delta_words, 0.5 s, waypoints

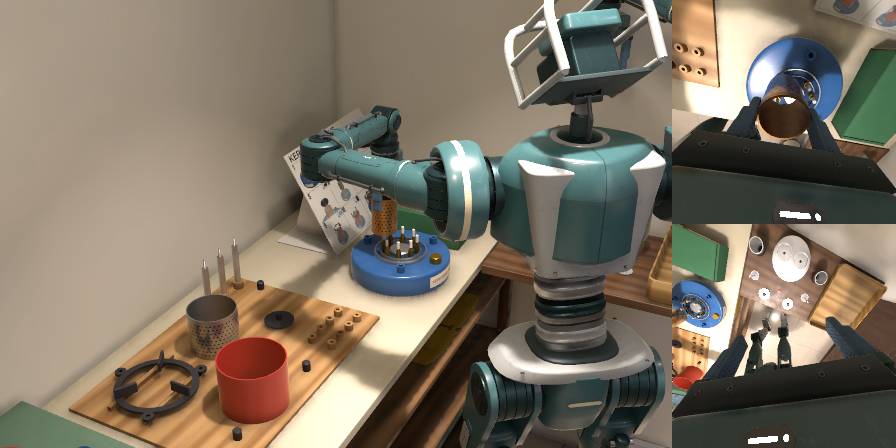R 593 584 1891, 0 100 0, 99 0 12, 110. L 91 888 1831, -1 100 -1, 49 1 87, 62. Base. Camera 1101, -1 46 89, 100 3 0

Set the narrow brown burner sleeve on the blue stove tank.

R right 0 L right 41 down 9 away 14 tipaway 0 close 8 B500500500
